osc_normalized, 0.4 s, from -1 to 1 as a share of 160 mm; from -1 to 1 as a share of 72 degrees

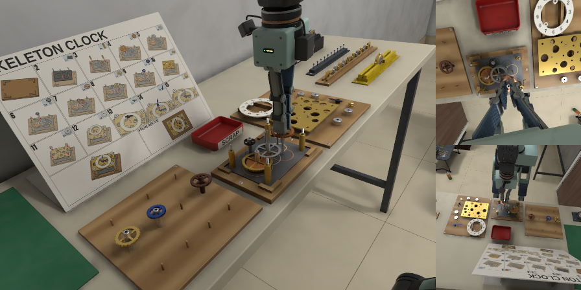R 426 -28 86, 0 -1 -100, 12 -99 1, 8. Base. Camera 130 451 396, 60 -60 -53, -75 -65 -11

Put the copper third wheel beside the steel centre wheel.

[-0.001, 0.001, -0.162, 0.000, 0.000, 0.000, 0.92, 0.000, 0.000, 0.000]
